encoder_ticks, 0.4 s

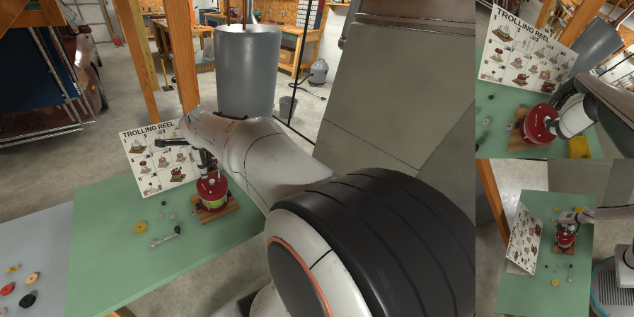R joints 9 -13 124 -32 41 24, 540 -105 215, 0 0 -100, 87 -50 0, 34, tips 21 38 176, 34 94 178, 9 94 178, -14 57 94, -30 55 85. Torso joints 444. Base. Camera 12 108 722, 64 -43 -63, -56 -83 0
2153,1904,3458,1684,2513,2322,34,21,38,176,34,94,178,9,94,178,-14,57,94,-30,55,85,444,0,0,2048

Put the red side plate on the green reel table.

2195,1907,3475,1754,2468,2234,34,21,39,177,34,93,178,9,94,177,-15,57,94,-30,55,85,444,0,0,2048
